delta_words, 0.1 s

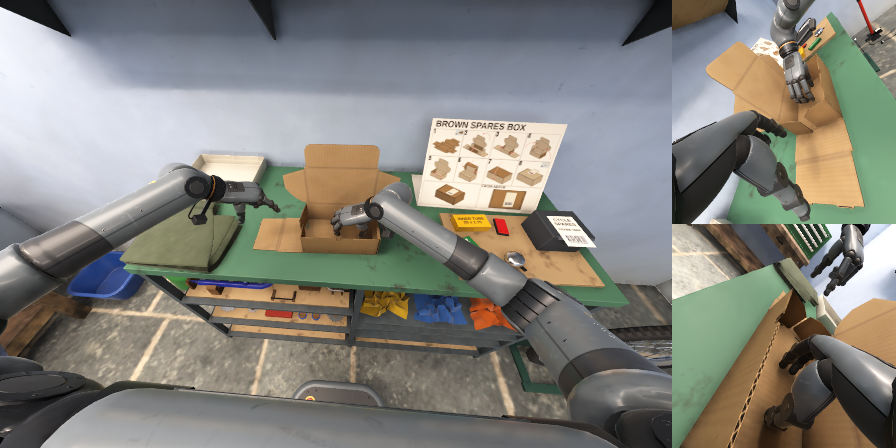R 46 588 461, 0 98 19, -98 -3 17, 61, tips 17 8 124, 27 85 125, 6 86 124, -16 86 121. L -231 491 458, 5 98 21, -90 13 -41, 65, tips 17 9 123, 28 -100 125, 6 -44 75, -13 -40 67. Base. Head 4 50. Camera 608, 0 76 64, 100 0 0

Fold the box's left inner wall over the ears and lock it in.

R down 19 tipnear 1 tipright 1 open 5t501500501i501511499m500500500r500500500 L left 6 down 12 near 1 ccw 1 close 16t500489501i499512498m500500500r500500500 B500500500
